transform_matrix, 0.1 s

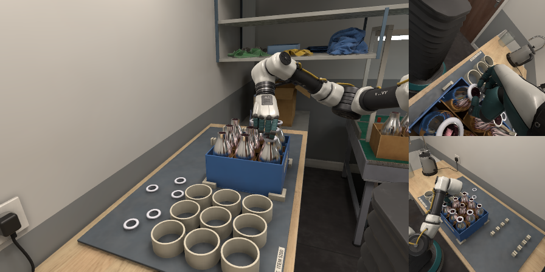R 363 -343 1108, 1 0 -100, -6 100 0, 11, tips 17 28 106, 17 67 108, 7 43 73, -10 40 64, -21 39 59. Base. Camera 408 422 1409, 20 -91 -36, -98 -20 -5
matrix: -0.998 -0.060 0.007 0.363 -0.060 0.998 0.000 -0.343 -0.007 -0.001 -1.000 1.108; gripper: 0.011; thumb: 0.017 0.028 0.106; index: 0.017 0.067 0.108; middle: 0.007 0.043 0.073; ring: -0.010 0.040 0.064; little: -0.021 0.039 0.059
base: 0.000 0.000 0.000

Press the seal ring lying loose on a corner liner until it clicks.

matrix: -0.998 -0.060 -0.005 0.362 -0.060 0.998 0.002 -0.342 0.005 0.002 -1.000 1.116; gripper: 0.014; index: 0.017 0.070 0.109; ring: -0.010 0.040 0.066; little: -0.021 0.039 0.060
